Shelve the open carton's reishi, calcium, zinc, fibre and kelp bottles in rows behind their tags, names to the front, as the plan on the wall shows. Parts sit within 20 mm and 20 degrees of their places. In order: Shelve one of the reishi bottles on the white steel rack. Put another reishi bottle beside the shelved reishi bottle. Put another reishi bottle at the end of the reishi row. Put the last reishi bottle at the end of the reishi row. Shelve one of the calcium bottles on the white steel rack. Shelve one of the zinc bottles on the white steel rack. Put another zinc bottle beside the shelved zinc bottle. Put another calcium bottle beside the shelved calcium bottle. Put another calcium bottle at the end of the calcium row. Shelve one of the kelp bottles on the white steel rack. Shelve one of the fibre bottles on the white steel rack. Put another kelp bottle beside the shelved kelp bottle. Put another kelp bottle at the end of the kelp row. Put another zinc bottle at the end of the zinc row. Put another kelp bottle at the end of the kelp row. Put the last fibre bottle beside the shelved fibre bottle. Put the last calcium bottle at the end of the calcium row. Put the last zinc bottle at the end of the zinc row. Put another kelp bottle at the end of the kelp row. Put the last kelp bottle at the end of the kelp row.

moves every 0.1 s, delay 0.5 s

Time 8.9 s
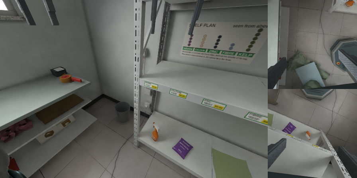C533 R527508366500600500402500521128e553477293 L393501370500600500598500479128e397474295 E512533

E444494
hold
hold
hold
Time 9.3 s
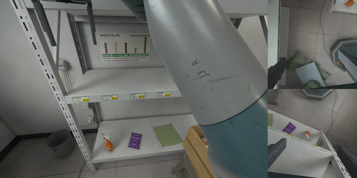C529 R439509352500600500410500457128e504478310 L331502273500600500590500543128e381475216 E475529

hold
hold
hold
R502504497497501502500
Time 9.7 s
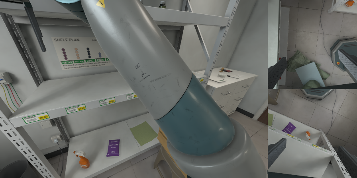C527 R412510332500600500423500436128e485479308 L326503229500600500577500564128e388476186 E460528

R501509493494501505500
R501515488490502508500e531489524
R501519484487502511500e540490535 L503498500
R500523479483503513500e545496547
R498526477481504515500e546504554
R498528476479505515500
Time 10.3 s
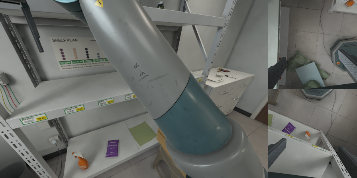C527 R411510331499600499423499436128e485479308 L326503228500600500577500564128e388476186 E460528

R498528476478506515500
R499529478477507514500
R500530480477508513500
R501532484477510512500
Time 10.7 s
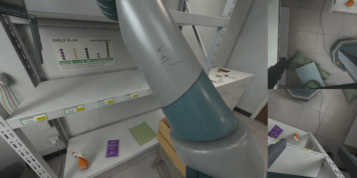C527 R410517326488598485423482439128e496475316 L326503228500600500577500564128e388476186 E460528

R502532487477511511500e534526544
R503534491477512510500e533529542
R505535495478513509500
R506536499478514508500
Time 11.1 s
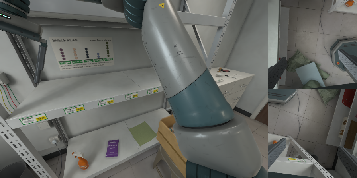C527 R409526319472589465424457451128e511477332 L326503228500600500577500564128e388476185 E460528

R507537502479515507500
R509537505479516505500
R511538507480516504500e529541533
R513539509480517503500e529541530
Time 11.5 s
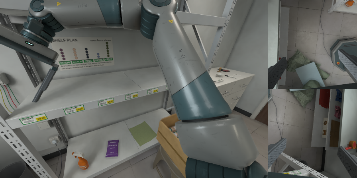C527 R409537315457574449426439473128e522485346 L326503228500600500577500564128e388476185 E460528

R514539511481518502500
R515540513481519501500
R516540515482519499500
R518541516482519498500
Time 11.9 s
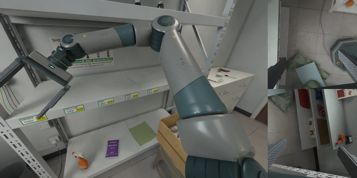C527 R410549315443558442428430500128e532496358 L326503228500600500577500564128e388476185 E460528

R519541517483519498500
R520541518483520497500
R521540519483520497500
R522540520484520496500
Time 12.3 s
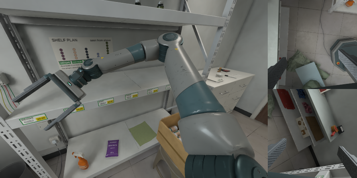C527 R414561319431544443433432529128e542508367 L326503228500600500577500564128e388476185 E460528

R522540521484520496500
R523540521484521495500
R524540522484521495500
R525539523485521495500
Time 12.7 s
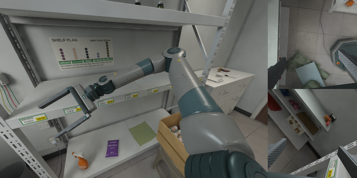C527 R419574325420536452440442555128e552523373 L326503228500600500577500564128e388476185 E460528

R525538524485520495500e532544499
R526538525485520494500
R526537527485521494500
R527536528485521494500
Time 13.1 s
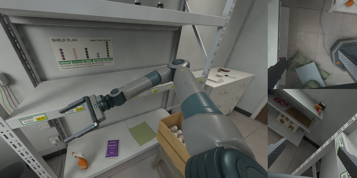C527 R426587331412532464453456576128e562536376 L326503228500600500577500564128e388476185 E460528

R527534530486521494500
R528533532486521494500
R529531534486521494500
R530530535485522494500
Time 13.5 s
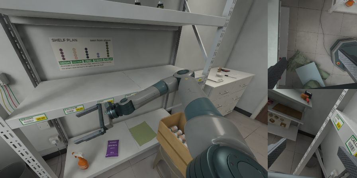C527 R434599339408533479470472591128e572550376 L326503228500600500577500564128e387476185 E460528

R531528536485522494500
R533527535486522494500
R535525535486521494500
R538523535486521494500
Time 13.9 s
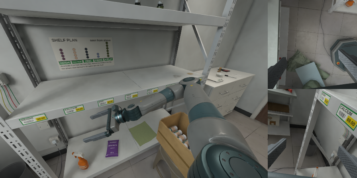C527 R442611349407537495490489599128e582560374 L326503228500600500577500564128e387476185 E460528

R540522534486521495500
R543520533486522495500
R545519531486522495500
R548518530486522494500
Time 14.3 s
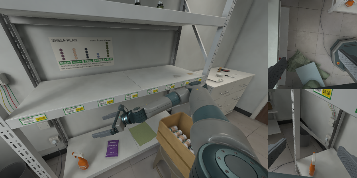C527 R451620360410543510514505599128e590564370 L326503228500600500577500564128e387476185 E460528

R550517528486522495500
R552515526486522495500
R555514524486522495500
R557513521486522495500
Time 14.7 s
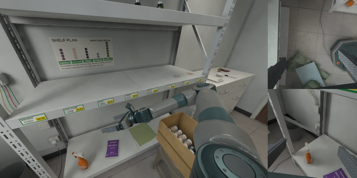C527 R464627371417551523537519591128e599565366 L326503228500600500577500564128e387476185 E460528

R559512519486522496500
R561511517486522496500
R563510515486522496500
R564508513486522497500
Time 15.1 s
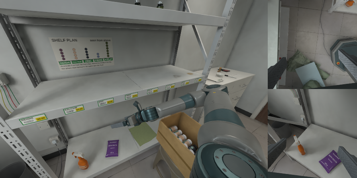C527 R479632380427559533558529576128e608564360 L326503228500600500577500564128e387476185 E460528

R565507511486522497500
R566507509486522497500
R567507508486522497500e527498465
R567506506486522497500e527499465
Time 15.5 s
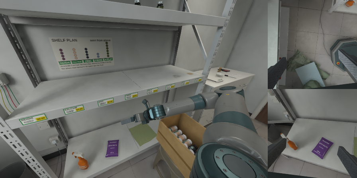C527 R498636387438568539575537555128e618563352 L326503228500600500577500564128e387476185 E460528

R568505505486523497500e524499466
R567504504486523497500e522499467
R568504503487523497500
R567504503487522497500
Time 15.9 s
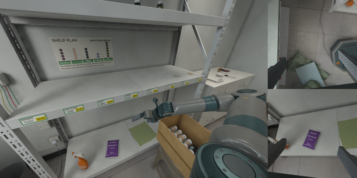C527 R518639390450576541586541529128e628561342 L326502228500600500577500564128e387476186 E460528

R568504501487522497500
R568503501486522496500e514496475
R567502500486523496500e512498477
R567502500487523496500e510499479
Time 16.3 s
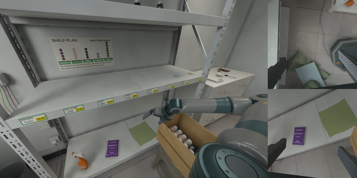C527 R539641392463584540591541500128e637561330 L326502228500600500577500564128e387476186 E460528

R566501499487523497500
R567501499487523497500
R566501498487523497500
R566500497487522496500e504498490
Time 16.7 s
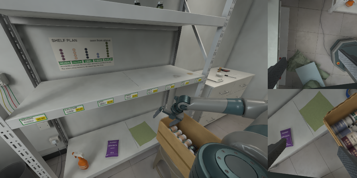C527 R561642393474590535589536473128e642559321 L326503228500600500577500564128e387476186 E460528

R565500497487522496500
R565500497487523496500
R563499497487523496500
R560499496487522496500
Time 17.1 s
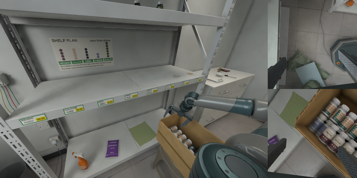C527 R582643393485595526580527447128e645559314 L326503228500600500577500564128e387476186 E460528

R554498496489519497500
R545498496491516497500
R536498497493513498500
R523499497495509498500
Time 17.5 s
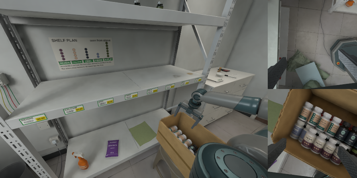C527 R602644393494599515565515426128e647558311 L326502228500600500577500564128e387476186 E460528

Re499503503
hold
hold
hold
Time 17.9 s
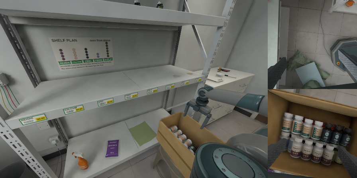C527 R619643392498600503548504413128e646556311 L326502228500600500577500564128e387476186 E460528

hold
hold
hold
R500498499
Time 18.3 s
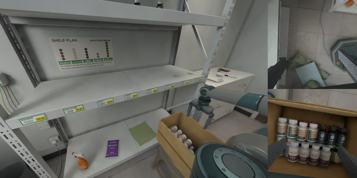C527 R623643392500600500543500410128e646556312 L326502228500600500577500564128e387476186 E460528

R500497499
hold
R500498498
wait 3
R497508496499500502460
R494519492499500503460
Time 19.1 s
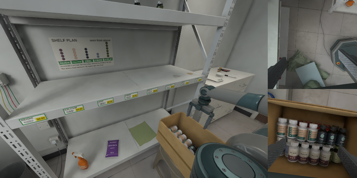C527 R623643392500600500543500410128e646556312 L326502228500600500577500564128e387476186 E460528

R490534487498500505460
R487545483497501507460
R484555479496501509463e497510506
R482562477496502509500e495513510
R481565477496501509500e493514515
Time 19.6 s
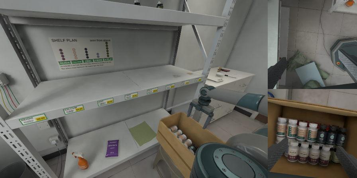C527 R623644391499600499543500410104e646556312 L326502228500600500577500564128e387476186 E460528

R482566478497501508500e491513519
R485561482498501507500e490513520
R487554485499501505500e487508526
R490544490e485502529
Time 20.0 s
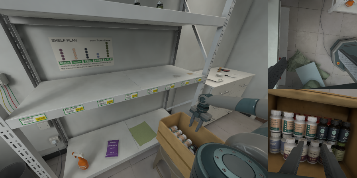C527 R619659386492600496542500409043e645558313 L326502228500600500577500564128e387476186 E460528

R492536493e483498531
R494530495500500501500e483497529
R495525496e483499528
R496522497e484500525
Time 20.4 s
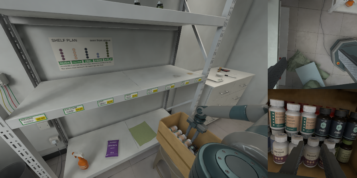C527 R613680380483598492541500409043e643562319 L326502228500600500577500564128e387476186 E460528

R496518498
R497512498
hold
hold
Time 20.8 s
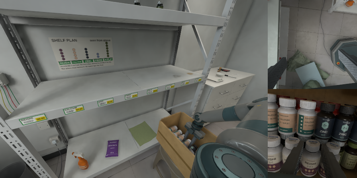C527 R610692378481598492541500409043e638562328 L326503228500600500577500564128e387476186 E460528

R500500499
hold
R500499499500500500460
R500499499500500500460
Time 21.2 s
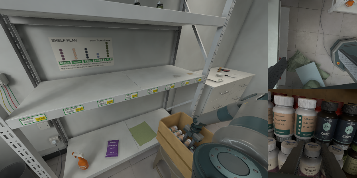C527 R609698377481598491541500409043e634563334 L326503228500600500577500564128e387476186 E460528

R500499499500500500462
hold
R501497500
R502496501
R503491501e503495497
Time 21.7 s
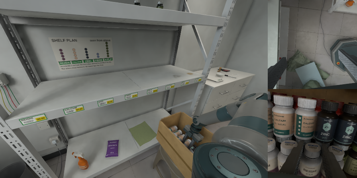C527 R609698377481598492541500409038e633563335 L326502228500600500577500564128e387476186 E460528

R504484501e506492493
R504476501
R505470501
R505468501
R504470501
R503477501
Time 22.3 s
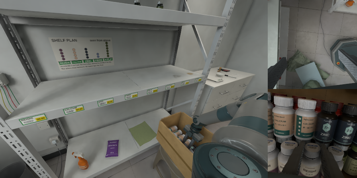C527 R609698377481598491541500409037e634563334 L326502228500600500577500564128e387476186 E460528

R502485500
hold
hold
hold
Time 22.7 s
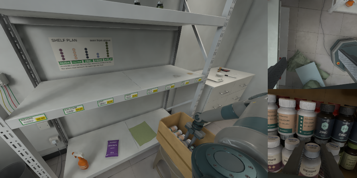C527 R611690378481598492541500409037e637559330 L326502228500600500577500564128e387476186 E460528

hold
R500489504502499500500
R500479510503497500500
R499466518505495500500
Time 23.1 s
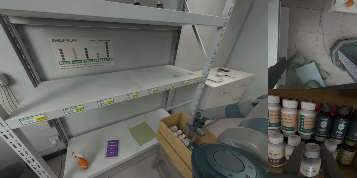C527 R612684378481598491541500409037e639557326 L326502228500600500577500564128e387476186 E460528

R496456523506492500500
R491446526507491500500
R485440527508489500500e508494484
R475437525509489500500
R465438521510488500500
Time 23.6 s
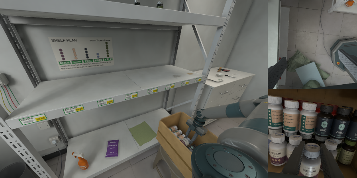C527 R612682380481598493542501409037e640557325 L326502228500600500577500564128e387476186 E460528

R455442516510488501500
R449446512509488501500
R443450509509488501500
R441452506509488501500
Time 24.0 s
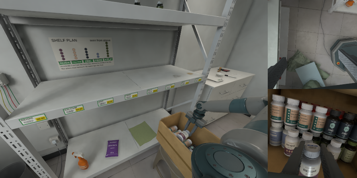C527 R610667387482598498550507414037e642554321 L326502228500600500577500564128e387476186 E460528

R438454504509488502500
R438455502509488502500e493505514
R437456500509489502500e492507516
R437456500509489501500
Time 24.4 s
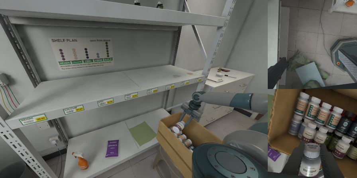C527 R597649394481598506561516422037e643552318 L326503228500600500577500564128e387476186 E460528

R437457499509489501500
R437457498509489501500
R436456497509489501500
R436456497510489502500
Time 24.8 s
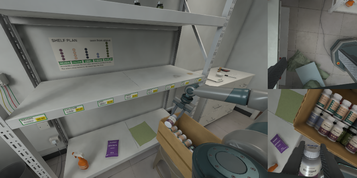C527 R578635396479597513570524433037e642552320 L326503228500600500577500564128e387476186 E460528

R437456496510489501500
R437456496510489501500
R436456495510489501500
R436456495511489502500
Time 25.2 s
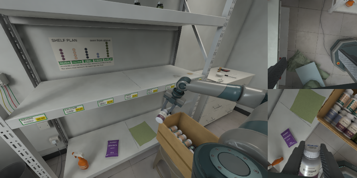C527 R559621396477595520578530445037e639554327 L326502228500600500577500564128e387476186 E460528

R436456494511490502500
R437456494511490501500
R437456493511490501500e449497543
R436457494511490501500e445493542
